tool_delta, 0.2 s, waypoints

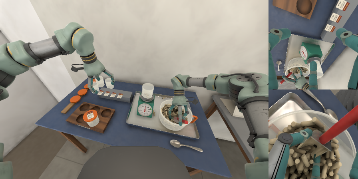R 291 504 308, 5 75 -66, -100 1 -7, 88, tips 0 -11 147, 67 41 144, -53 42 145. L -180 300 403, 7 98 16, -60 -9 80, 96, tips 0 56 146, 48 -28 146, -49 -28 146. Base. Head 0 40. Camera 1370, 0 65 76, 100 0 0

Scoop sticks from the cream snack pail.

R459490474504476503485t500522486i498490502m504479502 L499501501500500500501t500500500i500500500m500500500 B500500500 E500500
